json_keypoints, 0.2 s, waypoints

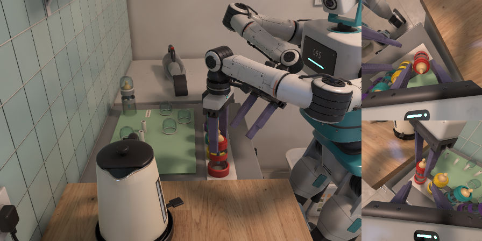R 420 98 126, 66 25 -70, 36 -93 1, 67. L 506 138 115, 0 0 -100, 57 82 0, 67. Base. Camera 738 1024 679, -12 -87 -47, -99 16 -4
{"right": {"points": [340.0, 68.3, 210.9, 403.9, 139.0, 126.0, 435.5, 57.7, 126.9]}, "left": {"points": [505.7, 138.2, 235.5, 530.3, 173.5, 115.4, 480.9, 102.4, 115.6]}, "base": [0.0, 0.0, 0.000]}

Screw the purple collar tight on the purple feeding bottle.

{"right": {"points": [342.7, 40.0, 274.4, 376.9, 109.1, 172.5, 421.0, 33.8, 173.7]}, "left": {"points": [505.7, 138.2, 238.5, 528.4, 174.8, 118.4, 482.8, 101.2, 118.6]}}
